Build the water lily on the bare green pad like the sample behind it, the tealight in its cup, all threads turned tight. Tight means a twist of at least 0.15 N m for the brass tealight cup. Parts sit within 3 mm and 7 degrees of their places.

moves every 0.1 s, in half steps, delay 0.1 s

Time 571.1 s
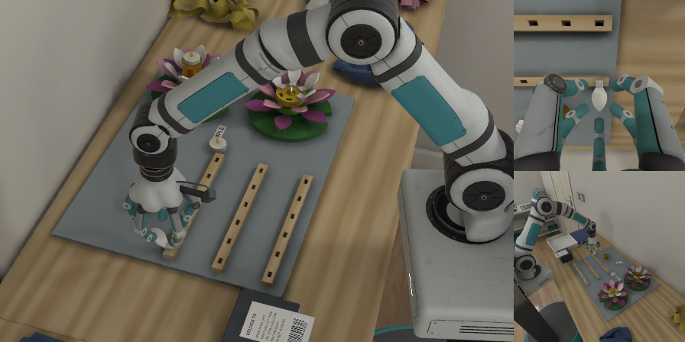C546 R466796496500600500405500468054t500460647i539488647m515521647r477531647l475492647e547671488

R502510502
R502522502
R502526502
R502522500
R504518500
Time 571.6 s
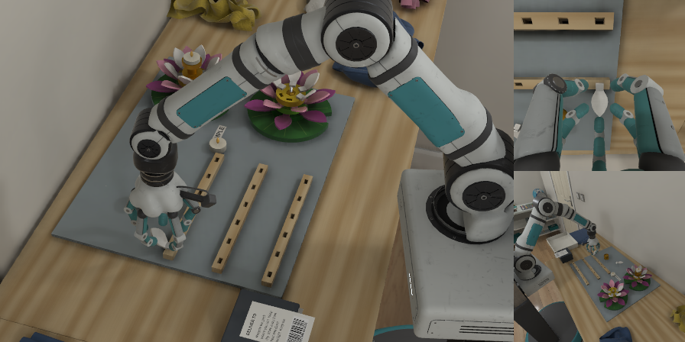C546 R466800497500600500405500468053t500460647i539488647m515521647r478530647l475492647e545672488

R502512502
R500506502
R500502502
R502500500
hold
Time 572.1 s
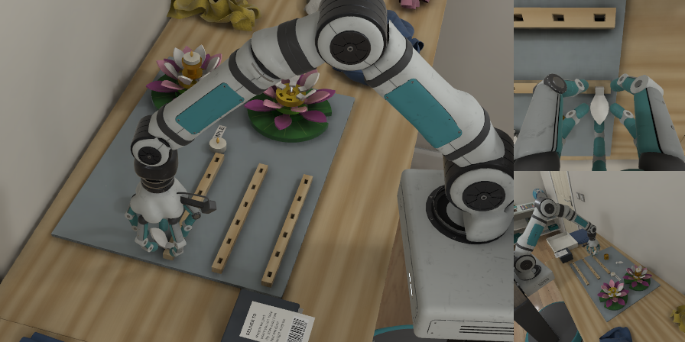C546 R466803496500600500405500468053t500460647i539488647m515521647r478530647l475492647e543674489

hold
hold
Rm495493500r506492500l507502500
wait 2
Rm496495498l507502498
R502500502m494493496l510504496
